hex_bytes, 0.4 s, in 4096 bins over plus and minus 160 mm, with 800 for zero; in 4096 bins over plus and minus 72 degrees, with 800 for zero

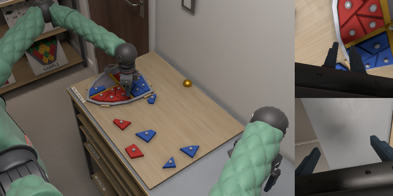R 287 813 522, 0 100 0, -59 0 81, 110. L -95 1011 1074, 0 100 0, 11 0 99, 25. Base. Camera 1084, -1 70 71, 100 1 0

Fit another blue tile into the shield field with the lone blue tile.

8037FD7FF80080080000041E4737F48037FC80EC69800801802
